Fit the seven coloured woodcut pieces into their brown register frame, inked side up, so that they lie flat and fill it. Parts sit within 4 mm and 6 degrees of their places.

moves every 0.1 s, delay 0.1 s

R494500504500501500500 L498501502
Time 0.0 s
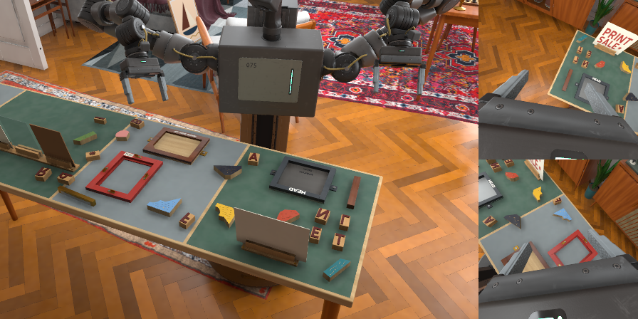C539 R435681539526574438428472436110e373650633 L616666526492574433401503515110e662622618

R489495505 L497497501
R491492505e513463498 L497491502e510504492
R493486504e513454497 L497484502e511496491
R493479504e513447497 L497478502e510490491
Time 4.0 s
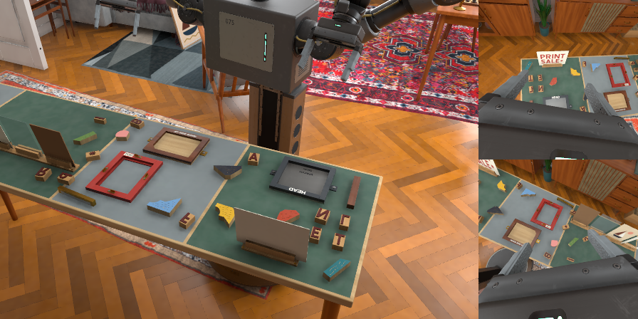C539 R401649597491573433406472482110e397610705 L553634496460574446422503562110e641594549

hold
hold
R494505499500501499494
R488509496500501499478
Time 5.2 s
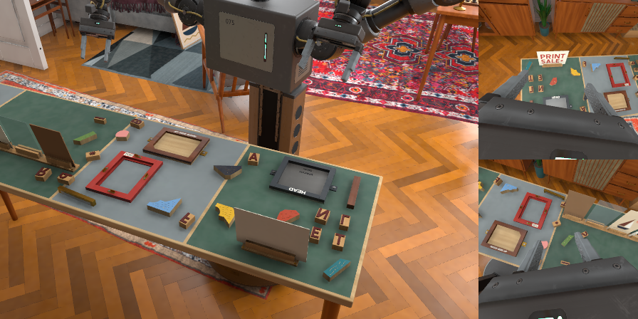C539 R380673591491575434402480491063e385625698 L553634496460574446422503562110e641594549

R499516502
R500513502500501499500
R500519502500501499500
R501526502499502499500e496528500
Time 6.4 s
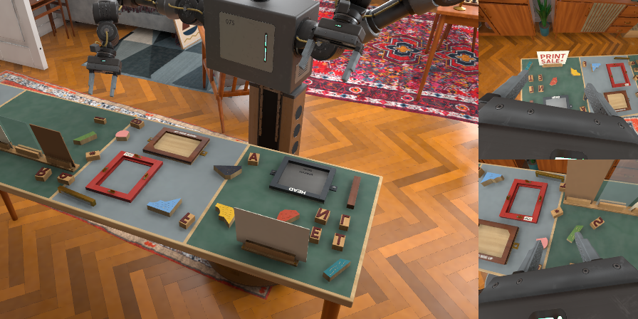C539 R381704589491574433401488501063e380649697 L553634496460574446422503562110e641595549

R507524494500503497500
R513535490500505496500
R519540489499506495500
R524539491499507495500
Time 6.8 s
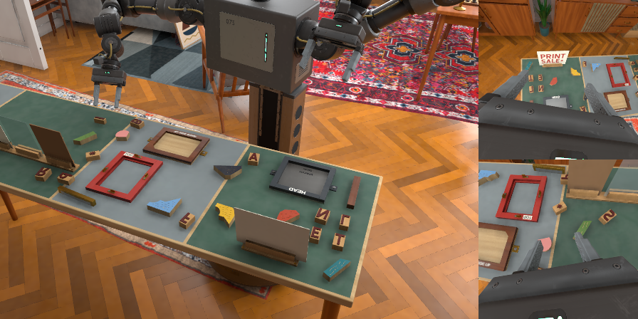C539 R385716585490574434400493507063e378661693 L553634496460574446422503562110e641595549

R525532494499506496500
R522525495499504497500
R515517497500503498500
R510512499
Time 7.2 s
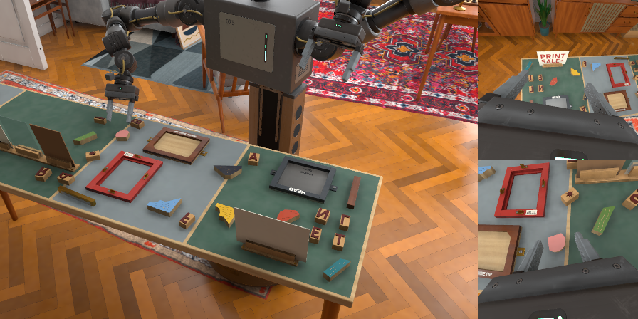C539 R395728582489574433401499515063e379676688 L553634496460574446422503562110e641595549

R505506499500501499500
hold
hold
hold
hold
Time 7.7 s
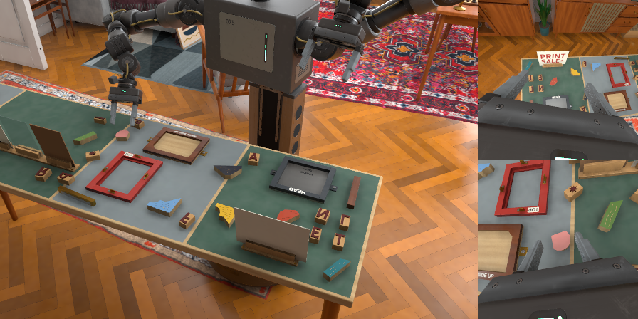C539 R397730582489574434401500516063e380680686 L553634496460574446422503562110e641595549

R499503501
hold
hold
R499502500
hold
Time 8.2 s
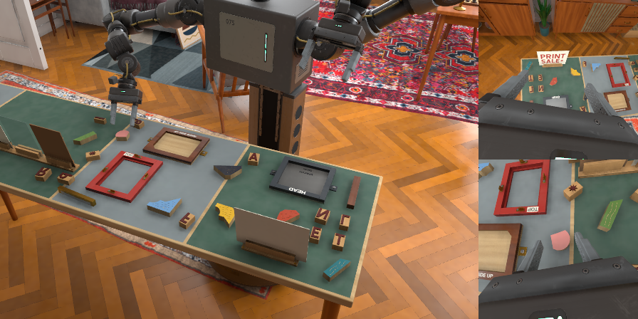C539 R397731582489574434401500516063e380680686 L553634496460574446422503562110e641595549

hold
R499505496500499500500
R498509492499497500500
R497515490499497500500
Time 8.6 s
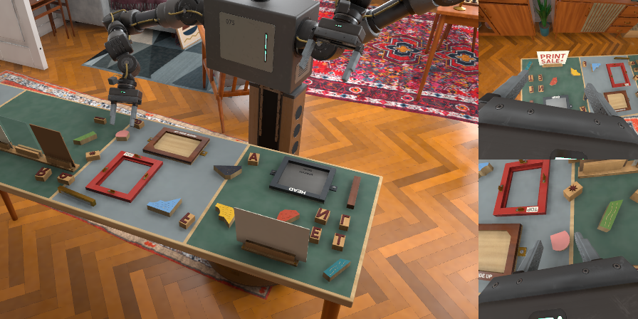C539 R396731582490574434401500516063e380681686 L553634496460574446422503562110e641595549

R497519491500498500500
R498517495
R499512499
R500506500
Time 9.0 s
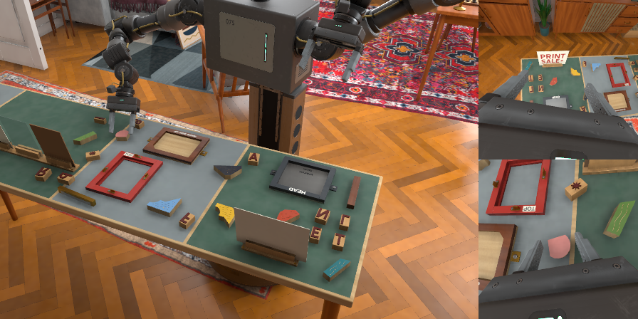C539 R395738578492574433401500512063e382687685 L553634496460574446422503562110e641595549

hold
hold
R500502500500499500475
hold
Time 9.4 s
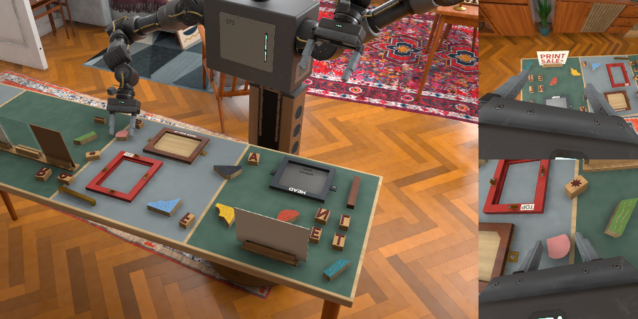C539 R395739578492574433401500512063e382688685 L553634496460574446422503562110e641595549

hold
hold
hold
hold
hold
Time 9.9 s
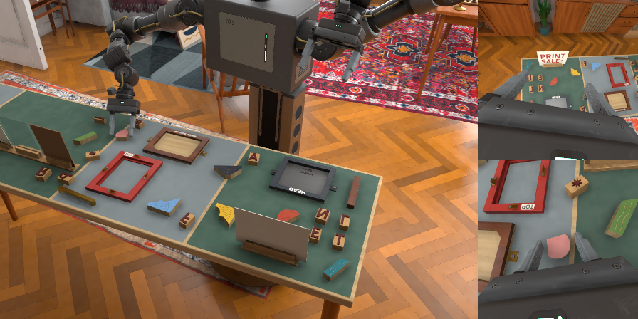C539 R395739578492574433401500512054e382688685 L553634496460574446422503562110e641595549

hold
R500500501 L499502500500500500494
R500495501500500500494 L497505496500502500500
R501488500 L494509490500505500477
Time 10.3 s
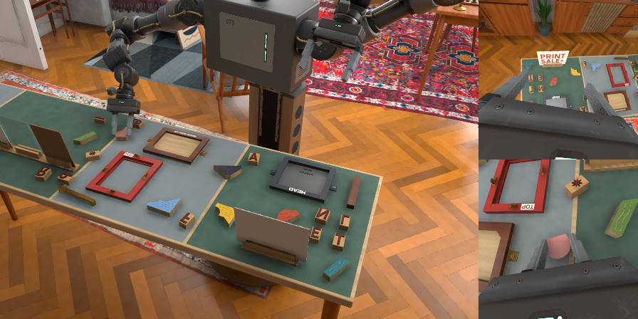C539 R395739578492574433401500512042e382688685 L553634496460574446422503562110e641594549

R504480498500496500500 L488517482500509501500
R509475496500491500500 L484525475500513501479
R513480494500487500500 L482533471500517501500
R515490494500485500500 L483539473499519502484
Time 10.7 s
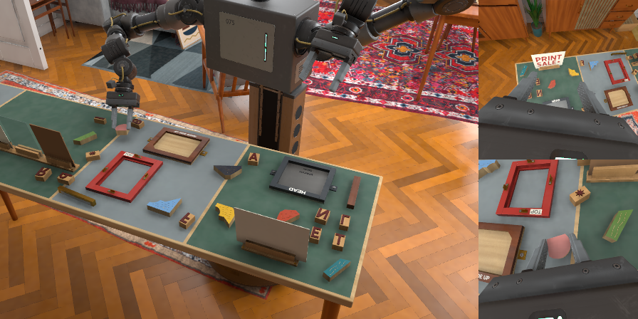C539 R397730577496574433400500506042e379683683 L548640489453573451430503572073e640600539

R512497495500488500500 L487544480499518503500
R509500497500491500500 L492546487499517503497
R510501497500490500500 L498542495498514503500
R513502497500487500500 L502535501498511503500
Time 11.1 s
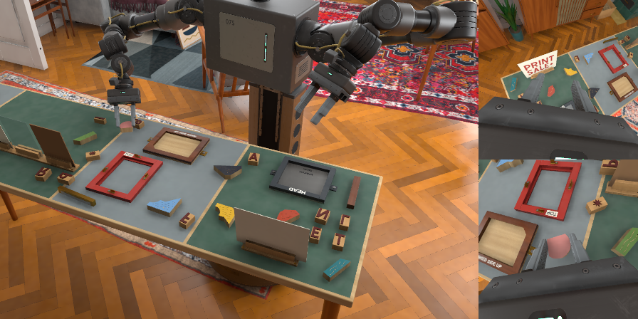C539 R402727575508574433401500488042e378683680 L543658480439571465452501587054e643618526

R516502495500484500500 L503525503499507503500
R518501494500482500500 L503518503500504502500
R518501495500482499500 L503515503500503501500
R517502495500482499500 L502516504499504501500
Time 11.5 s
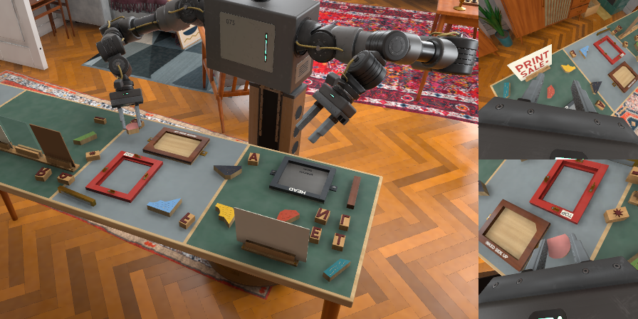C539 R409727573523574437406500466042e378686675 L544670480433568472462501593054e646637523

R515502496500485500500 L500525506499506502500
R511501496500489500500 L497535507499509503500
R509501497500491500500 L486535503500512503500
R507501498500492500500 L476530499500513502500e488516489
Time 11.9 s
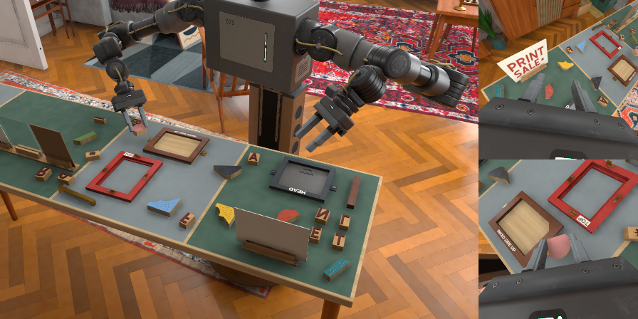C539 R415728571536574443416500446042e377689669 L543680483428565477471502596054e644662519

R508501499500491500500 L470521497499511502500e476523479
R512502497500487500500 L464513495499509501500e464526470
R516502495500483500500e496498475 L467506492500507500500e466511471
R518501494500481500500e493490472 L474502493500505500500e474500477
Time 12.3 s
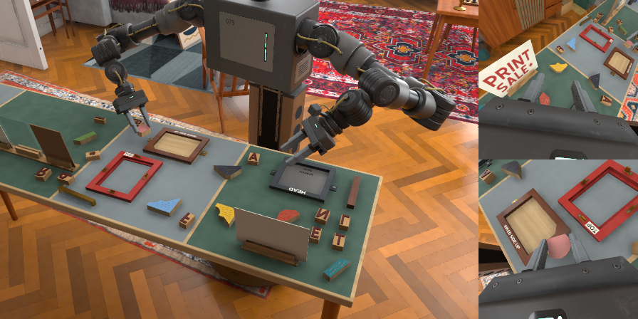C539 R419728570544574449425500434042e377690663 L531689482423563490488501599054e635672511

R517501496500482500500e492486473 L483500495500503500500e483496485
R516500497500483500500e494487475 L487499497500502500500e486496488
R513500498500487500500e495489479 L484500497500503500500e483496488
R509501498500491500500e497491485 L474503495500504500500e476496483
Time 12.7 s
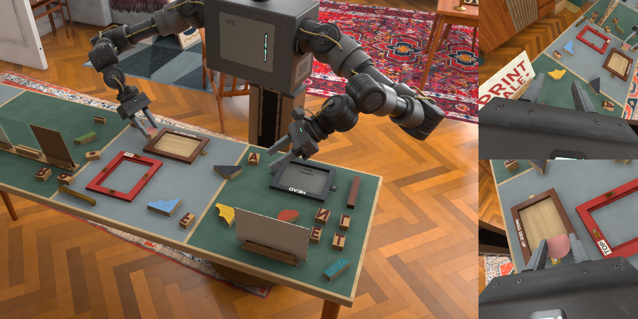C539 R427728568556574463445500416042e374686652 L522689479423564494494501600054e626672504

R507502498500491500500e497491486 L463506494500506499500e467496478
R510502497500488500500e497490479 L454510495500508499500e456500476
R514501497500484500500e497487472 L449516497500509499500e453502478
R516501496500482500500e498483468 L449522499500509499500e452503481
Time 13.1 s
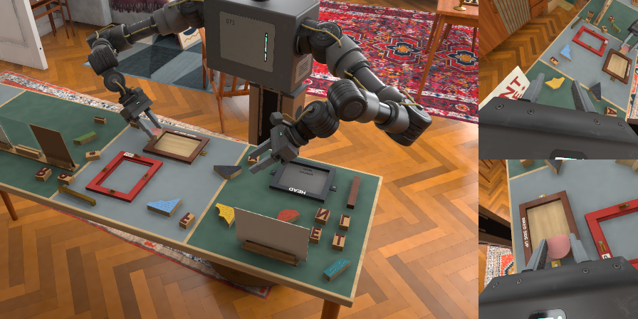C539 R431728567561574472459500409042e373683645 L507691477423564502503501600054e612672495

R516501496500482500500e499481466 L450525502500509499500e452507485
R516501496500482500500e501482464 L451527504500509499500
R513501497500484500500e502484469 L452529505499508499500
R510501498500488500500e502486477 L453531507499508499500
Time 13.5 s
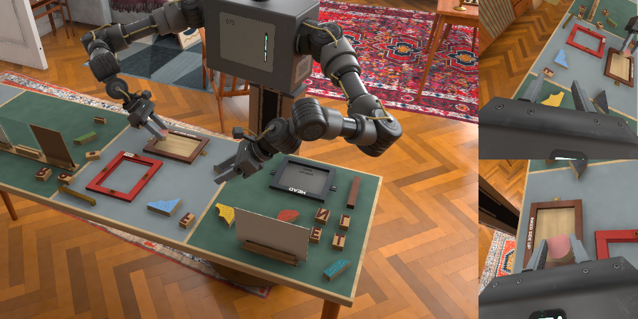C539 R438728565567574490485500401042e373677631 L485701478426566512517501599054e591676489

R508501499500491500500e502487481 L454534509500509499500
R508501499500490500500e503487480 L456534509500509499500
R510502498500488500500e504483476 L457534510500508499500
R512505497500486500500e507483469 L461533509500507499500
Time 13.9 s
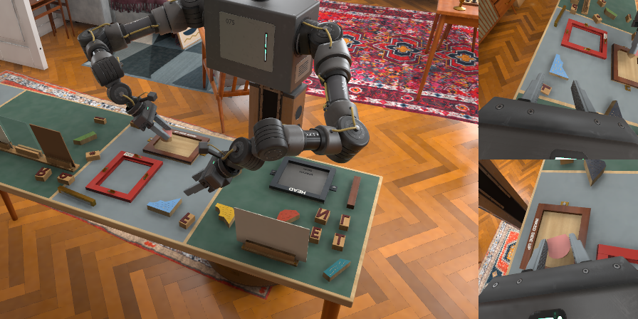C539 R442728564567574501502500400042e374672622 L465715481429567522530501595054e570680488

R511506496500487500500e509487471 L467529507500506499500
R507507498500491500500e507493480 L475523506500505499500
R503507500500496500500e503497490 L481517506499503500500
L486512505499502500500
